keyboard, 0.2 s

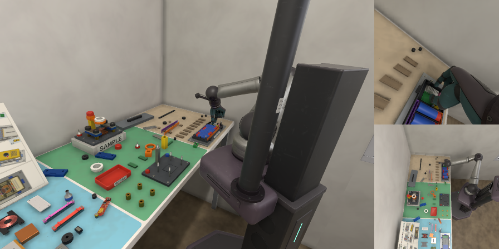R 196 451 1082, 2 100 1, 50 -2 87, 11, tips 16 29 124, 15 66 125, 7 44 68, -10 41 61, -21 40 56. Base. Camera 487, 3 41 91, 100 -6 0

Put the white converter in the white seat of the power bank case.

> r8 s1 thumb -1 0 0 index -1 -1 0 middle 1 0 2 ring 0 1 4 little 0 -1 2
